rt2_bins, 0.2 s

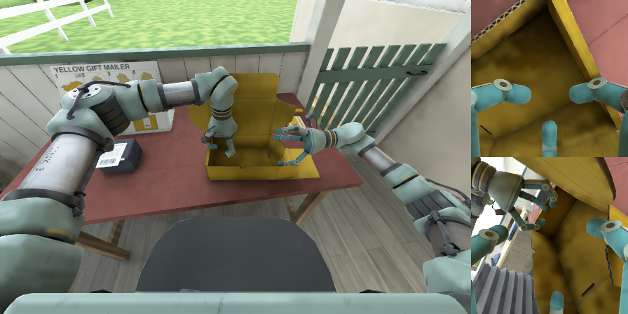R 512 -155 109, 2 98 -18, 2 -18 -98, 109, tips 0 -60 147, 55 21 147, -53 43 145. L 519 45 77, 1 1 -100, 2 100 1, 46, tips 0 32 133, 26 -15 132, -26 -15 132. Base. Head 0 49. Camera 96 3 512, 66 0 -75, 0 -100 0

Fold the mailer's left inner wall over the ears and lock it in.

0 127 128 128 127 127 128 58 128 128 128 128 127 128 129 125 128 126 129 142 141 126 128 173 128 128 128 128 128 128 128 128 128 128 128 128 128 128
